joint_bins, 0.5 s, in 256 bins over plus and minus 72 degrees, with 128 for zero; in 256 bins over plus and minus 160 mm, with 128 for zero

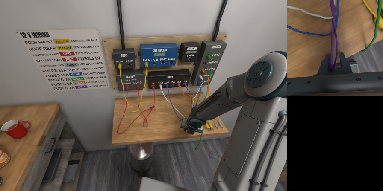R joints 15 30 21 133 -84 12 87, 485 21 894, 29 -1 -96, -6 -100 0, 22. Torso joints 560. Base. Head 15 43. Camera 4 171 1577, 71 18 -68, 25 -97 0

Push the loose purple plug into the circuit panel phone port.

127 128 127 128 126 128 130 0 128 128 128 128 128 128
